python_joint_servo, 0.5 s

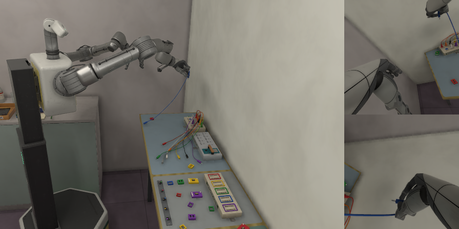R joints 111 36 -108 65 -120 47 -157, 866 -123 346, 51 -59 -62, 79 60 9, 0, tips 18 40 122, 20 60 124, 7 49 67, -11 47 59. L joints 63 60 -39 124 59 -97 66, 636 224 334, 0 0 -100, -100 0 0, 104, tips 9 10 133, 25 -112 135, 7 -113 135, -11 -113 131. Torso joints 747. Base. Camera -235 -1563 901, 51 75 -42, 84 -54 5
right.servo_j([1.941, 0.633, -1.882, 1.142, -2.101, 0.829, -2.746])
right.gripper.move(0.000)
right.move_thumb(0.018, 0.040, 0.122)
right.move_index(0.020, 0.060, 0.124)
right.move_middle(0.007, 0.049, 0.067)
right.move_ring(-0.011, 0.047, 0.059)
left.servo_j([1.093, 1.044, -0.686, 2.163, 1.030, -1.695, 1.151])
left.gripper.move(0.104)
left.move_thumb(0.009, 0.010, 0.133)
left.move_index(0.025, -0.112, 0.135)
left.move_middle(0.007, -0.113, 0.135)
left.move_ring(-0.011, -0.113, 0.131)
torso.move(0.747)
base.move(0.000, 0.000, 0.000)

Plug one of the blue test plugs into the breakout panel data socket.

right.servo_j([1.939, 0.702, -1.885, 1.144, -2.072, 0.787, -2.815])
right.move_thumb(0.019, 0.051, 0.118)
right.move_index(0.021, 0.049, 0.118)
left.servo_j([1.092, 1.045, -0.686, 2.162, 1.030, -1.694, 1.150])
